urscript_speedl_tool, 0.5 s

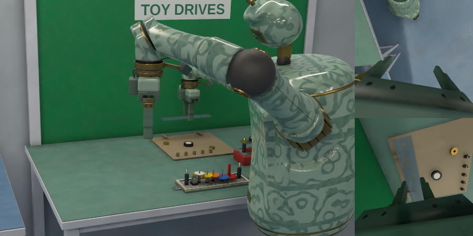R 63 647 2303, 0 100 1, 38 0 -92, 33. L -55 393 1311, 0 100 0, 4 0 -100, 110. Base. Camera 1550, 1 27 96, 100 -3 0

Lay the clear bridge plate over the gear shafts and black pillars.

speedl(in_tool([0.003, 0.006, -0.002, 0.00, 0.00, 0.00]), a=5) # right
rq_move(255) # right
speedl(in_tool([0.001, 0.000, -0.002, 0.00, 0.00, 0.00]), a=5) # left
rq_move(0) # left
set_base([0.000, 0.000, 0.000])
